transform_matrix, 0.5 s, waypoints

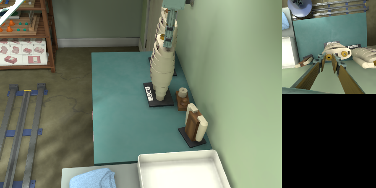R 993 -166 338, 0 0 -100, 80 60 0, 25. Base. Camera 86 -809 1010, 57 48 -66, 68 -73 7
matrix: -0.596 0.803 -0.002 0.993 0.803 0.596 0.002 -0.166 0.003 0.000 -1.000 0.338; gripper: 0.025
base: 0.000 0.000 0.000

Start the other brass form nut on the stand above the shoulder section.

matrix: -0.585 0.811 0.002 0.993 0.811 0.585 0.002 -0.166 0.001 0.003 -1.000 0.333; gripper: 0.011
